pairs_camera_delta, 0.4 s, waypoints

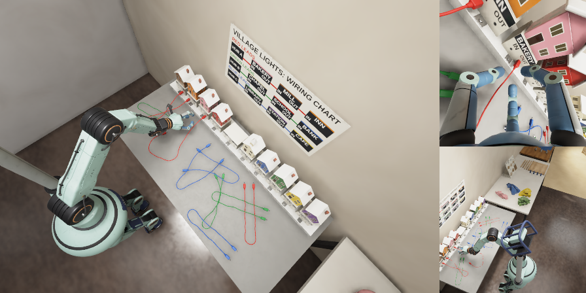R -171 -165 1280, 64 -27 71, 76 36 -55, 34, tips 0 -25 146, 22 12 147, -22 12 147. Base. Camera 1247, 5 -35 -93

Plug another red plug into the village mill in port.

position x=-138 y=+49 z=-8 rotation rx=-1.8 ry=+0.4 rz=+7.9 grip=-1 thumb thumb_x=+0 thumb_y=+0 thumb_z=-1 index index_x=+0 index_y=+0 index_z=+0 middle middle_x=+0 middle_y=+1 middle_z=-1 | base forward=+0 left=+0 turn_left=+0.0
